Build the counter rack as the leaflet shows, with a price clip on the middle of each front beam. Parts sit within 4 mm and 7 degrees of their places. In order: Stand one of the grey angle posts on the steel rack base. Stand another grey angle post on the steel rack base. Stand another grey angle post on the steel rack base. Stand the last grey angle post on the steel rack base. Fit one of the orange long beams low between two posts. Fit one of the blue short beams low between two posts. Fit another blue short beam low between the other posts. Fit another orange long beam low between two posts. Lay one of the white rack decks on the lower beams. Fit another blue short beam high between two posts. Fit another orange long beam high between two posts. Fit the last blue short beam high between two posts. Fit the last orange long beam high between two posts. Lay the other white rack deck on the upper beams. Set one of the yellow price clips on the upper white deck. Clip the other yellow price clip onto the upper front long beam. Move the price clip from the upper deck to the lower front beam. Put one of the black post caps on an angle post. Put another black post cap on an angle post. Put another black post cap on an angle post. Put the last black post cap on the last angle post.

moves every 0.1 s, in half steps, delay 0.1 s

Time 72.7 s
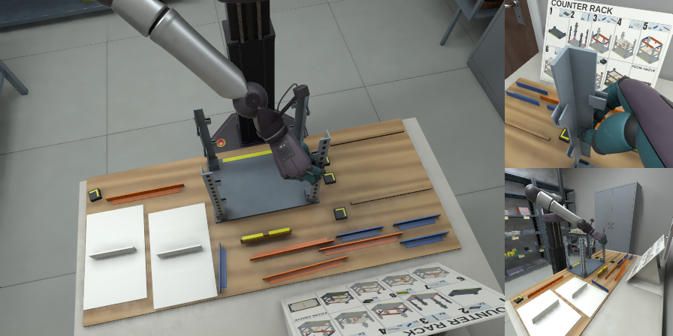C561 R527698355555583508524494403000t515540624i524554625m506554626r490543557l478542551e426609412

R497504503
R499506502
hold
hold
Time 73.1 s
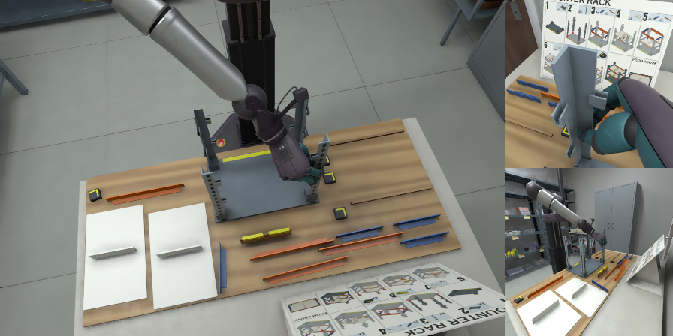C561 R527699355556582512522499402000t515540624i524554625m506554626r490543557l478542551e428606410

hold
R499498504
R497498503
hold
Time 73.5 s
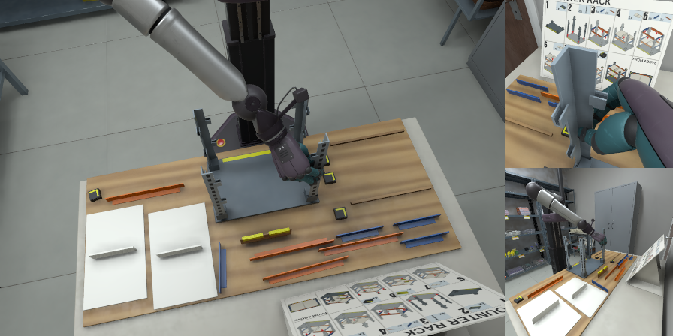C561 R527699355556582512522499402000t515540624i524554625m506554626r490543557l478542551e428607410

hold
hold
R501500503
hold
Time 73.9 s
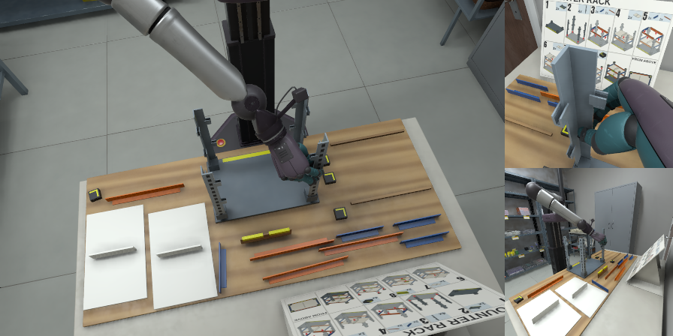C561 R527699355556582512522499402000t515540624i524554625m506554626r490543557l478542551e427607410

hold
hold
R502504501
R502510501
hold
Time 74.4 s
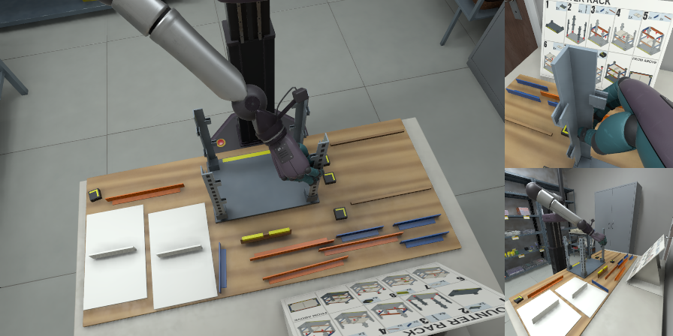C561 R527700355556582512522499402000t515540624i524554625m506554626r490543557l478542551e428608410

hold
hold
hold
R501514503
R502530501
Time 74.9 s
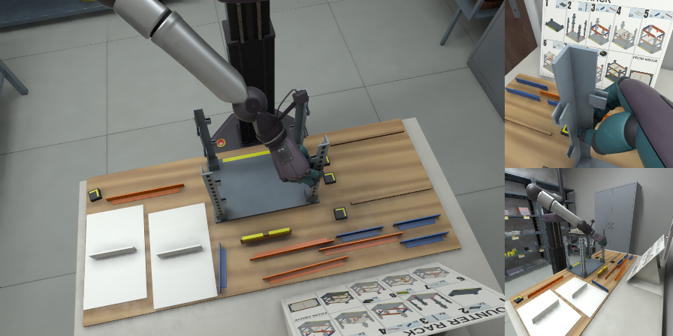C561 R527701355556582512522499402000t515540624i524554625m506554626r490543557l478542551e428608410

R500538500
R500534500
R499522504m499496497
hold
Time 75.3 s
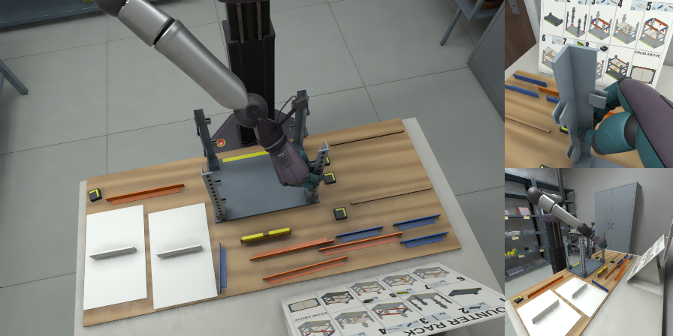C561 R527706355556582512522500402000t515540624i524554625m506554626r490543557l478542551e428614410

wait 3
R502500501t501504499i500499500m500498499
Rt500499500i500499500m500499500
Rt500498500i500502500m500502500
Rt500496500i500504500m500504500
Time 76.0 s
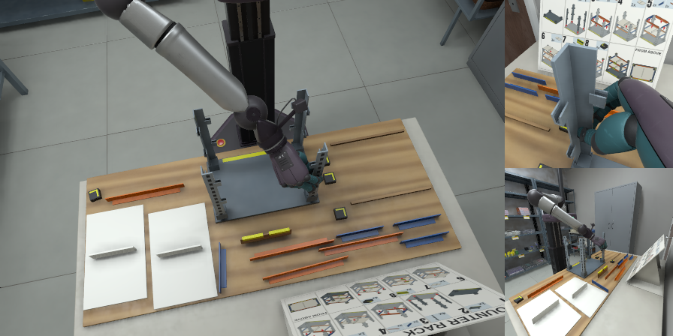C561 R527708355556582512522499402000t515539624i525555626m506554625r490543557l478542551e428616410

Rt500493500i501508500m500508500r500500502l500499501
Ri500506500r500498503l500499504
Ri499504500r501497504l500499503
Rr500498504l501499505
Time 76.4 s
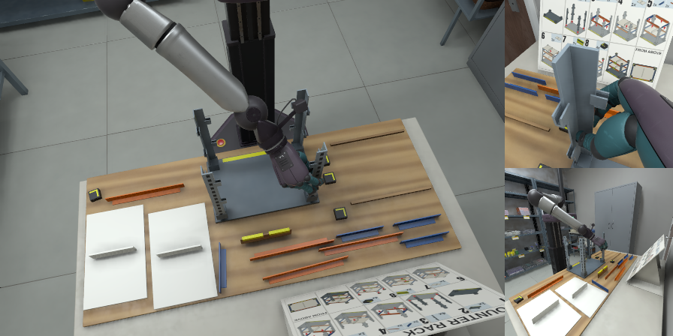C561 R527708355556582512522499402013t515533624i525561625m506561625r490542558l478541553e428616410

R489484501r500498503l501499504
R472458495r500500502l501499504
R458444480499500508500m501500500r500500502
R460450455499500521500r500500502
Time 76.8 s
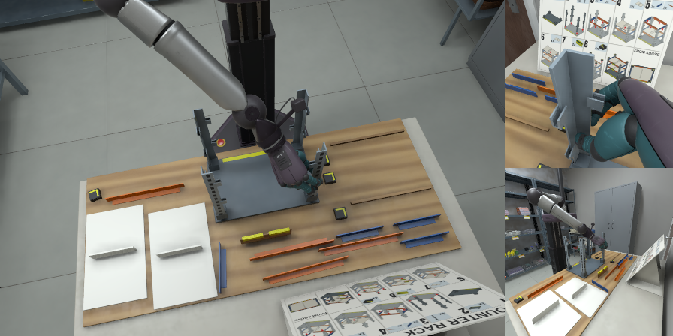C561 R526706354556582512522499402016t515531624i524562625m506562625r490539563l479539558e427613411

R471466435499498534500r500500502l500500501
R481482420499498542500
R486490415499496546500r500501501
R487494413499498546500r500501501
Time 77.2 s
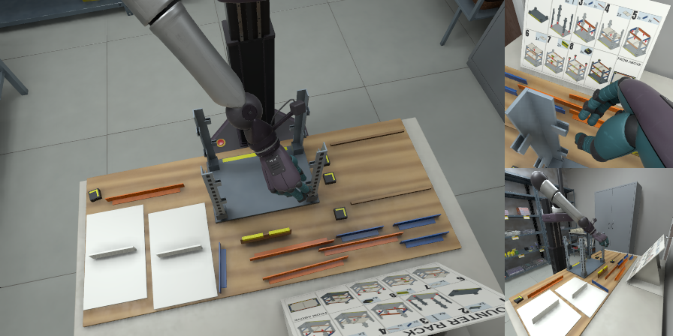C561 R519700345542590512522503403016t515531625i524562625m507562625r490539565l479539559e439591402

R487500413497498546500
R487512413496498545500
R489540425496498539500
R493576445496498530500
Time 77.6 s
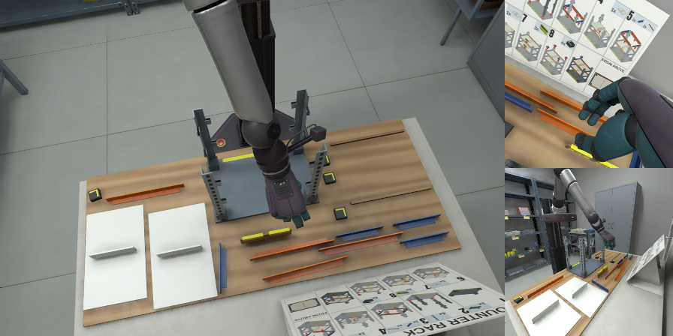C561 R515701329516598512522509403016t515531625i524562625m507562625r490540566l479539560e473575392

R494608466497498520500
R494628481499498515500
R494626487499500510500
R494614492499500508500
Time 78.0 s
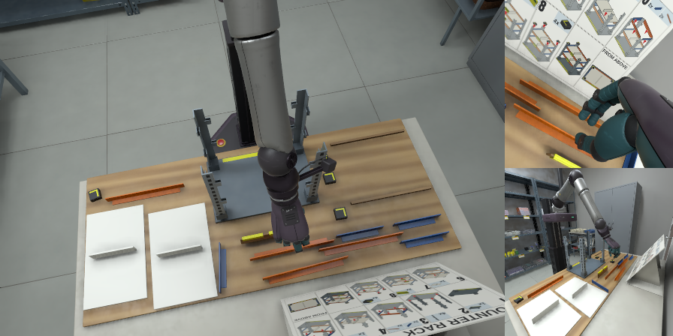C561 R514716320502599511522510403016t515531625i524562625m507562625r490540566l479539560e491587387

R495584496498500506500
R497546501
hold
R497502503
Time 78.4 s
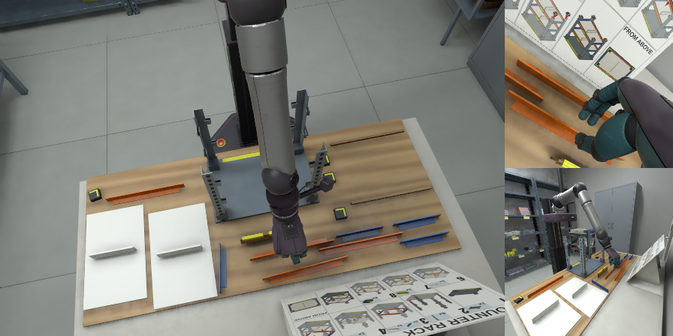C561 R514732319498599511522511403016t515531625i524562625m507562625r490540566l479539560e495602384

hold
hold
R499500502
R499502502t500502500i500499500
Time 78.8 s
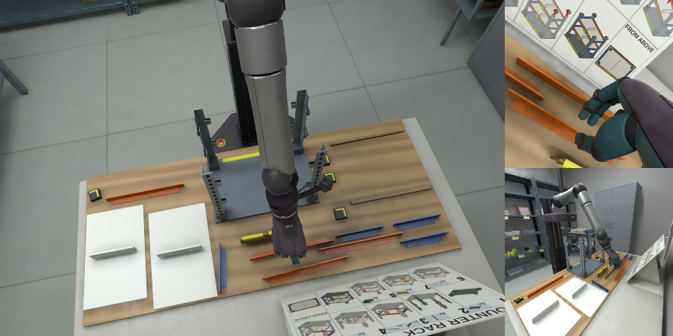C561 R513732319498599510522511403016t515531625i524562625m507562625r490540566l479539560e494603384

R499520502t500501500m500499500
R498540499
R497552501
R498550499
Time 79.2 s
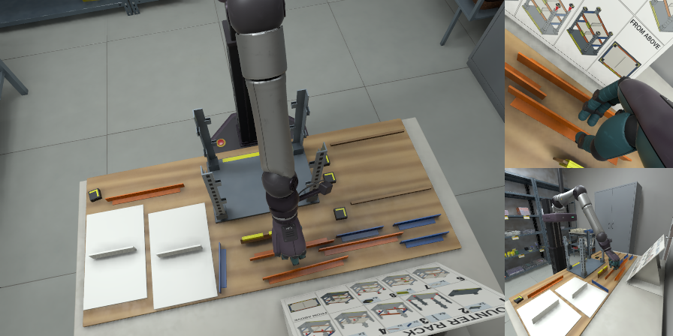C561 R513738319498599511522511403014t515532625i524561625m507561625r490540566l479539560e495609384

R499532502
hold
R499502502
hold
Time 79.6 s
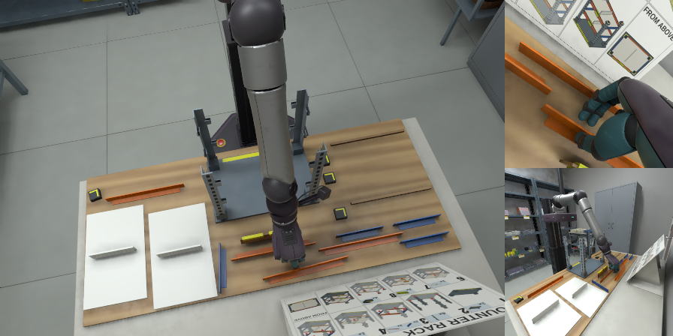C561 R513742319498599511522511403014t515532625i524561625m507561625r490540566l479539560e495613384

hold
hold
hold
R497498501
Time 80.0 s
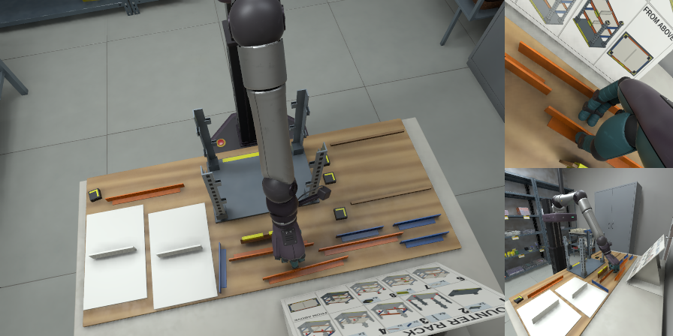C561 R513742318498599511522511403014t515532625i524561625m507561625r490540566l479539560e495613384

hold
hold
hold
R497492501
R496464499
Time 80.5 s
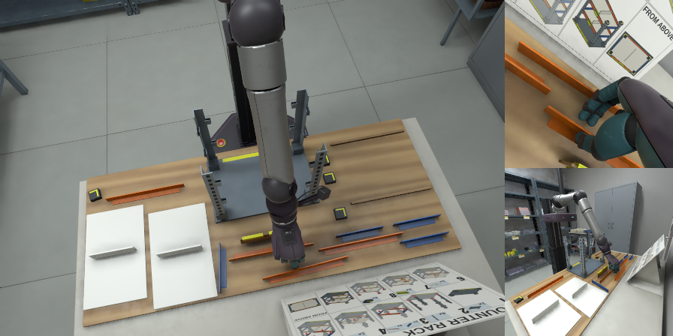C561 R513742318498599511522511403014t515532625i524561625m507561625r490540566l479539560e495613384

R495436490498502499500
R491436465496502499500
R482458441494502498500
R468482430492502499500
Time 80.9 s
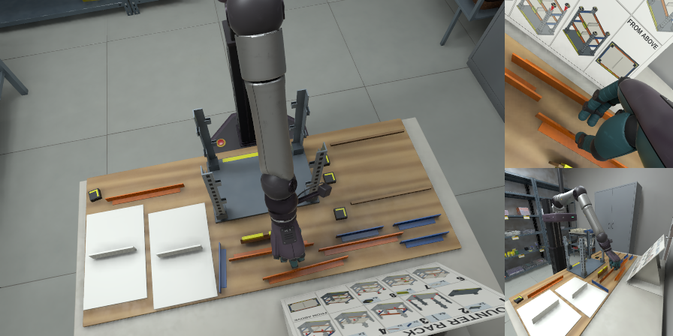C561 R513734316498600509521510403014t515532625i524561625m507561625r490540566l479539560e494606384

R456494443488502498500
R447498489488504498500
R446500535488504498500
R455496565491502497500
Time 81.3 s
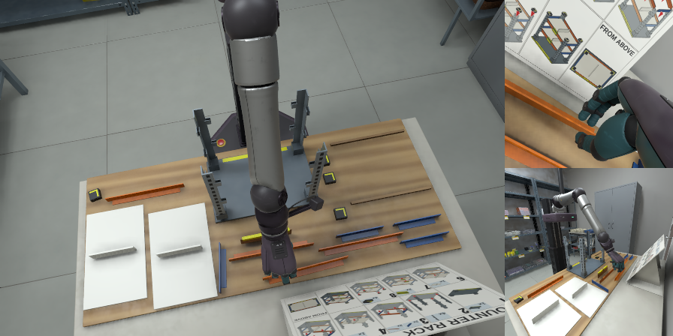C561 R506733306499600504520504402014t515532625i524561625m507561625r490540566l479539560e490610384

R466496569491500497500
R482494549
hold
R499498508
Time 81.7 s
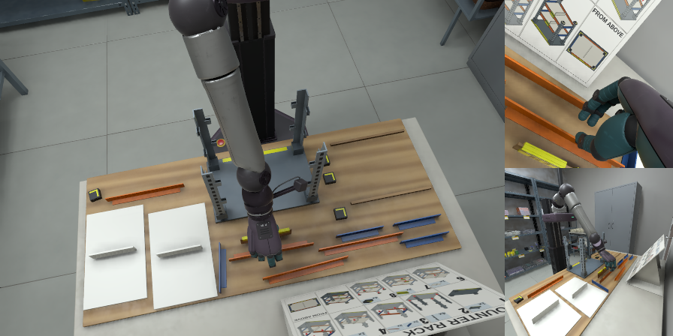C561 R499732317500600498519498402014t515532625i524561625m507561625r490540566l479539560e468607387

hold
hold
hold
hold
R501520503500502500500
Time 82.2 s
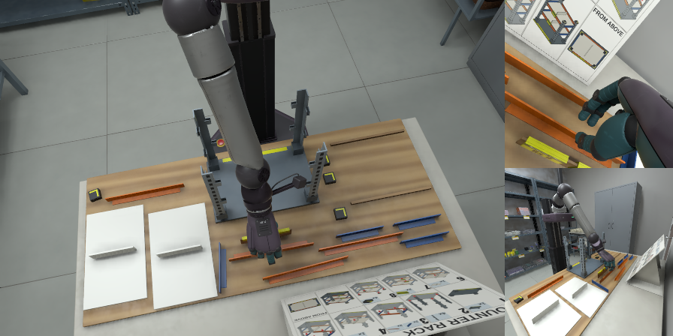C561 R499732317500600498519498402014t515532625i524561625m507561625r490540566l479539560e467607387

R501540504
R503554505
R499550504
R499534502
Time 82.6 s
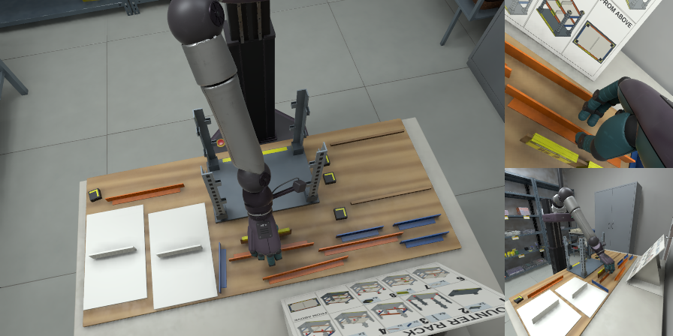C561 R500740318500600499518499402014t515532625i524561625m507561625r490540566l479539560e468615387

hold
R499502502
hold
hold
hold
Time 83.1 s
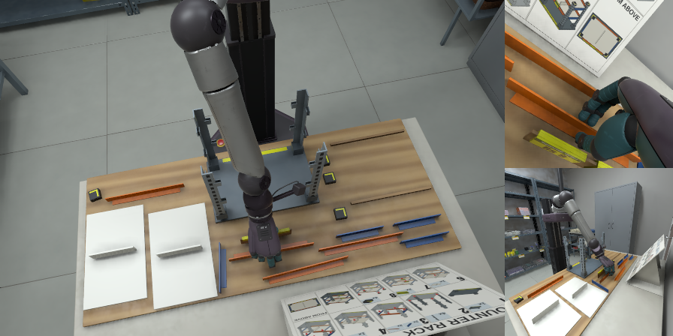C561 R499742318500600498518498402014t515532625i524561625m507561625r490540566l479539560e468617387

Rt500505500i500495500m500496500
hold
Rt500505500i500495500m500495500
Rt500505500i500494500m500495500
Rt499505500i500495500m500495500
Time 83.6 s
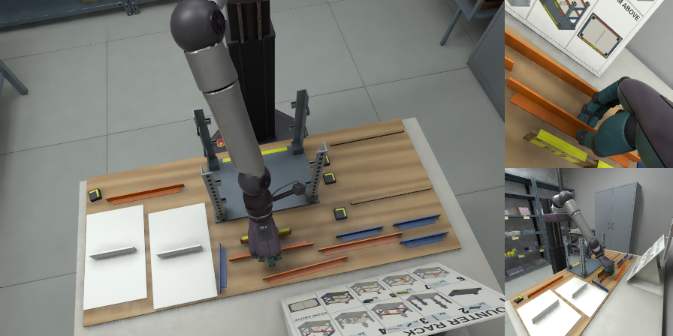C561 R499742318500600498518498402005t516537625i524557626m507557625r490540566l479539560e468617387

Rt499505500i500495500m500495500
Rt500503499i499498499m499499499
Rt501508497i499496498m499498498r500500498l500500498
R499496502t501509496i498495497m499497497r500500497l501500497
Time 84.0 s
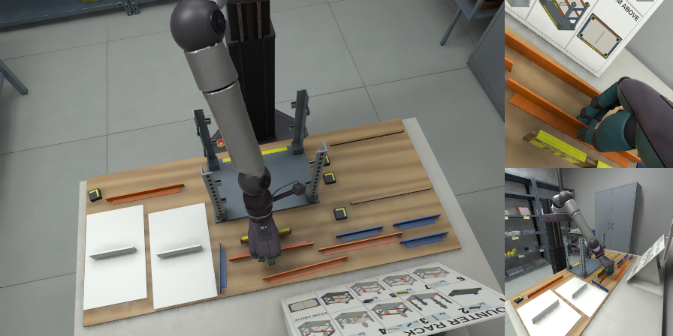C561 R499742318500600498518498402000t515539625i524554626m507554626r490540566l479539560e468617387

R499478502t501510496i499494498m500495498
R499458502r500500497l501501497
R499444502r500500497
R499444502l500500498
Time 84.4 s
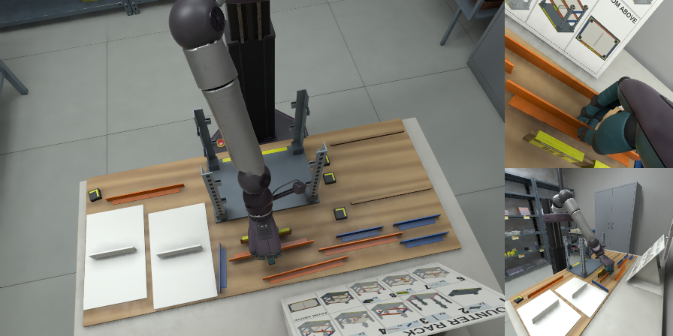C561 R499738318500600498518498402000t515540624i524553626m507554625r490540562l479540556e467612387

R500462500t501510497r500500497l500500498
R500480500
Rr500501497l500501498
hold
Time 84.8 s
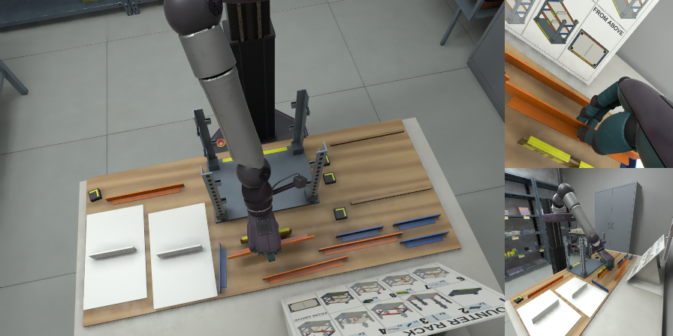C561 R499732318500600498518498402000t515539624i524553626m507554625r490540559l479540554e468607387

hold
R497466489t502510497r500501498l500501498
R495434477
R497404482e511418504
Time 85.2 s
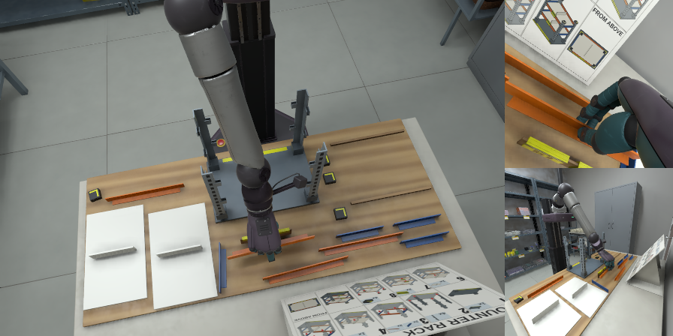C561 R499730316500600498518498402000t515539625i524553626m507554625r490541557l478541551e469603387

R501398503498502499500r499502499e505408510
R501406517e499412515
R501418522
R501430523
